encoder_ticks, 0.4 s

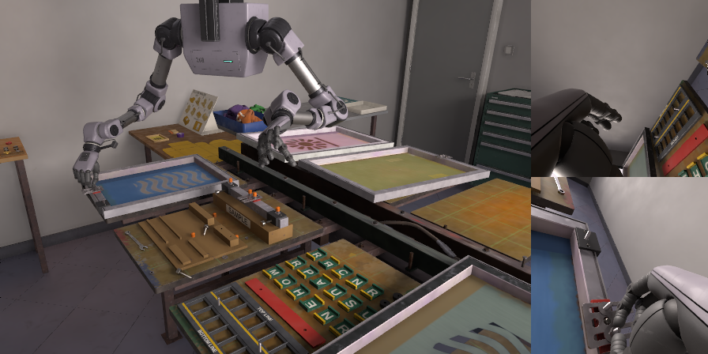R joints -19 32 103 39 -46 -14, 378 -405 42, 0 -1 -100, 96 29 0, 0, tips 15 34 108, 22 55 110, 5 43 74, -11 40 66, -27 38 59. L joints -24 35 132 -11 -51 4, 427 413 282, 42 53 -74, -90 36 -26, 96, tips 15 12 123, 26 -105 124, 5 -106 125, -16 -106 122, -40 -102 103. Torso joints 707. Base. Camera 1434 855 668, -84 -40 -36, -43 90 0
1832,2416,3218,2488,1526,1892,0,15,34,108,22,55,110,5,43,74,-11,40,66,-27,38,59,1776,2446,3552,1928,1463,2091,96,15,12,123,26,-105,124,5,-106,125,-16,-106,122,-40,-102,103,707,0,0,2048

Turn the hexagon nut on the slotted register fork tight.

1855,2211,3198,1903,1401,2598,0,16,40,106,21,50,106,5,44,69,-11,40,61,-27,38,56,1776,2447,3552,1928,1463,2092,96,15,12,123,26,-105,124,5,-106,125,-16,-106,122,-40,-102,103,707,0,0,2048
